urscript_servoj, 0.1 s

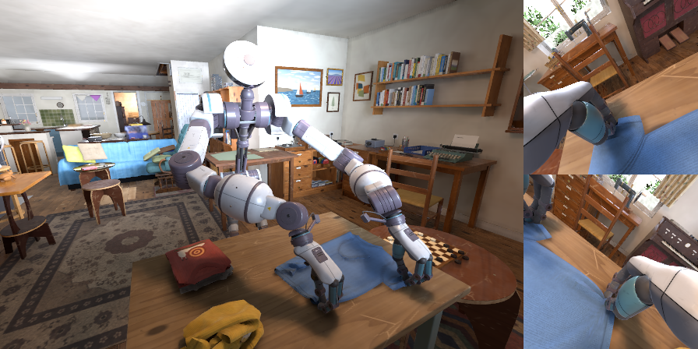R joints 90 20 -81 64 47 -49 39, 926 -10 786, 0 0 -100, 96 26 0, 0, tips 23 54 151, 32 70 154, 6 66 152. L joints 77 33 -56 68 31 -62 49, 934 287 786, 0 0 -100, -97 -26 0, 0, tips 21 -57 149, 28 -69 153, 6 -68 153. Torso joints 472. Base. Camera 1388 -336 1308, -92 30 -27, 31 95 -2
servoj([1.5688, 0.3439, -1.4206, 1.1193, 0.8116, -0.8631, 0.6853]) # right
rq_move(255) # right
set_thumb([0.023, 0.054, 0.151]) # right
set_index([0.032, 0.070, 0.154]) # right
set_middle([0.006, 0.066, 0.152]) # right
servoj([1.3413, 0.5716, -0.9802, 1.1834, 0.5387, -1.0783, 0.8474]) # left
rq_move(255) # left
set_thumb([0.021, -0.057, 0.149]) # left
set_index([0.028, -0.069, 0.153]) # left
set_middle([0.006, -0.068, 0.153]) # left
set_torso([0.472])
set_base([0.000, 0.000, 0.0000])

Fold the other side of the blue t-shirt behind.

servoj([1.5748, 0.3501, -1.4166, 1.1428, 0.7932, -0.8897, 0.7231]) # right
set_thumb([0.026, 0.081, 0.138]) # right
set_index([0.029, 0.048, 0.144]) # right
set_middle([0.006, 0.059, 0.149]) # right
servoj([1.3618, 0.5990, -0.9915, 1.2352, 0.5673, -1.1101, 0.8326]) # left
set_thumb([0.025, -0.081, 0.137]) # left
set_index([0.029, -0.051, 0.146]) # left
set_middle([0.006, -0.061, 0.149]) # left
